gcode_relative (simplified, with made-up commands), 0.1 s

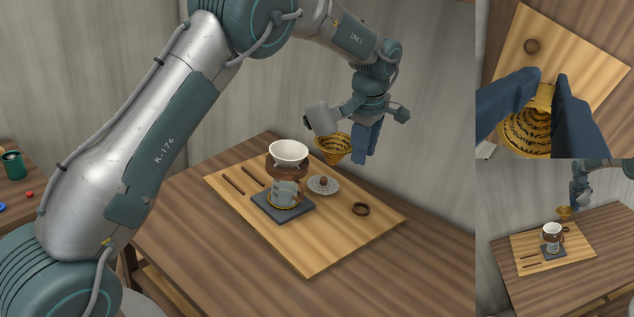R 712 -15 236, 12 0 -99, -99 -5 -12, 18. Base. Camera -36 -382 757, 58 59 -56, 72 -69 2

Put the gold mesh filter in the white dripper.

G91 G1 X-6.8 Y20.6 Z8.2 A-0.2 B0.4 C1.8 S0.0
